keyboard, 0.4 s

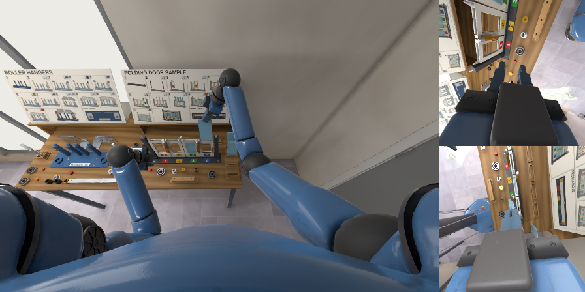R -63 549 491, -45 89 -1, -1 1 100, 3. L -324 663 335, 0 92 39, 1 39 -92, 30. Base. Head 0 58. Camera 956, 0 85 53, 100 0 0

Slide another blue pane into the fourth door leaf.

R> a10 r4 w16 x3
